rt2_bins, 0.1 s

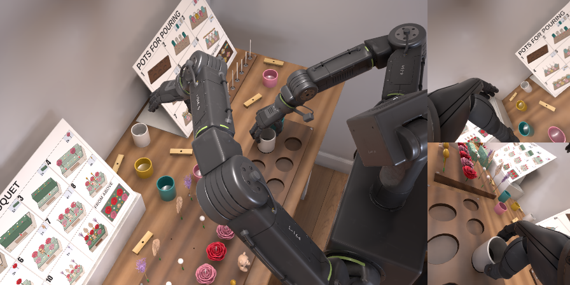R 386 -284 870, 1 -1 -100, 76 65 0, 45, tips 13 10 104, 20 68 105, 6 67 105, -8 36 47, -19 35 43. L 562 -87 1133, 0 0 -100, -100 0 0, 81, tips 13 10 103, 18 -89 104, 3 -90 105, -11 -90 102, -24 -88 86. Base. Camera 148 532 1993, 27 -53 -81, -91 -41 -4

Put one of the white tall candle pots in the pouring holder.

0 128 128 126 128 128 128 162 128 128 128 128 128 128 128 128 128 128 128 128 128 128 128 128 128 128 128 128 128 0 128 128 128 128 128 128 128 128 128 128 128 128 128 128 128 128 128 128
